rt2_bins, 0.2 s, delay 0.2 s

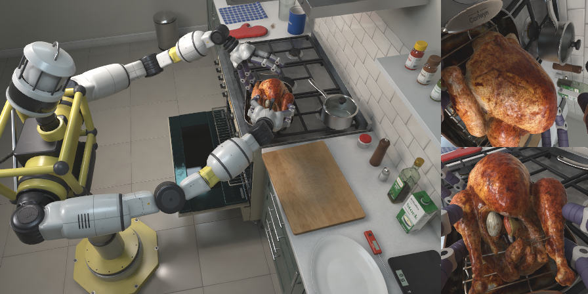R 1042 249 1072, 35 85 -39, 91 -41 -9, 143, tips 29 -87 235, 29 82 234, -29 78 235, -29 -83 235. L 1042 455 1099, 69 -38 -61, 51 -34 79, 202, tips 29 117 235, 29 -117 235, -29 -117 234, -29 117 235. Camera 695 -1031 2351, 3 63 -77, 100 -9 -3

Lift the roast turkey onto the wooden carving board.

0 128 129 128 128 128 128 89 128 133 128 128 128 128 128 126 128 128 128 128 127 130 127 122 117 129 0 128 128 128 128 128 128 128 128 128 128 128 128
